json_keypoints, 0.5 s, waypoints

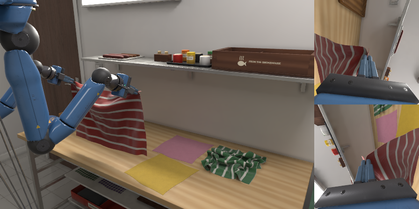R 502 -337 431, 89 0 -45, -45 5 -89, 2. L 524 126 430, 89 0 -45, 45 -5 89, 2. Base. Camera -395 -1036 724, 80 51 -30, 53 -84 -2
{"right": {"points": [395.3, -337.2, 485.1, 507.4, -337.6, 440.9, 497.2, -336.6, 420.9]}, "left": {"points": [417.4, 126.6, 484.3, 529.4, 125.8, 439.6, 519.3, 127.0, 420.0]}, "base": [0.0, 0.0, 0.000]}

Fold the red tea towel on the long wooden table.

{"right": {"points": [395.3, -338.1, 484.8, 507.1, -338.4, 439.9, 497.7, -337.5, 421.4]}, "left": {"points": [417.5, 125.8, 484.4, 529.9, 125.1, 440.6, 519.0, 126.4, 419.2]}, "base": [-7.0, 43.2, 0.000]}
